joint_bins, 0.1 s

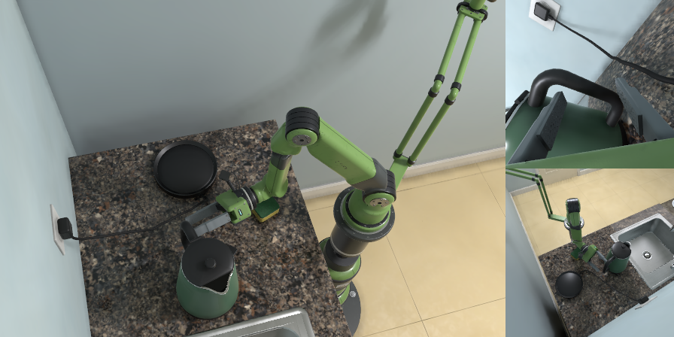R joints -26 40 140 115 102 13, 356 315 116, 51 85 -9, 57 -42 -71, 73. Camera 33 771 1377, 19 -47 -86, -87 -49 7

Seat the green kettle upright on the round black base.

124 129 121 135 121 134 180
